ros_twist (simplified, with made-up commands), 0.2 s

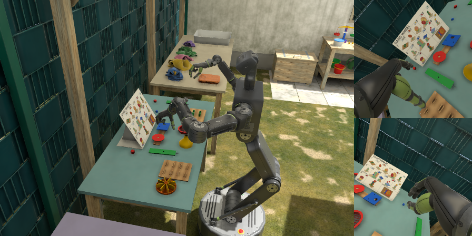R 432 -424 370, 38 27 -89, 90 12 42, 12, tips 15 33 124, 24 60 126, 6 61 125, -10 40 66, -21 39 60. L 494 155 273, -1 0 -100, -93 37 1, 96, tips 15 12 123, 23 -106 124, 6 -106 125, -10 -40 66, -21 -40 59. Base. Camera 93 1681 1282, 18 -84 -52, -97 -22 2

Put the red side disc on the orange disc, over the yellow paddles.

right_twist: {linear: {x: 0.000, y: 0.000, z: 0.000}, angular: {x: 0.00, y: 0.00, z: 0.00}}
right_gripper: {position: 0.012}
right_thumb: {thumb_x: 0.000, thumb_y: 0.000, thumb_z: 0.000}
right_index: {index_x: 0.000, index_y: 0.000, index_z: 0.000}
right_middle: {middle_x: 0.000, middle_y: 0.000, middle_z: 0.000}
right_ring: {ring_x: 0.000, ring_y: 0.000, ring_z: 0.000}
right_little: {little_x: 0.000, little_y: 0.000, little_z: 0.000}
left_twist: {linear: {x: 0.087, y: -0.168, z: -0.174}, angular: {x: 0.03, y: -0.01, z: -0.31}}
left_gripper: {position: 0.096}
left_thumb: {thumb_x: 0.000, thumb_y: 0.000, thumb_z: 0.000}
left_index: {index_x: 0.000, index_y: 0.000, index_z: 0.000}
left_middle: {middle_x: 0.000, middle_y: 0.000, middle_z: 0.000}
left_ring: {ring_x: 0.000, ring_y: 0.000, ring_z: 0.000}
left_little: {little_x: 0.000, little_y: 0.000, little_z: 0.000}
cmd_vel: {linear: {x: 0.000, y: 0.000}, angular: {z: 0.00}}
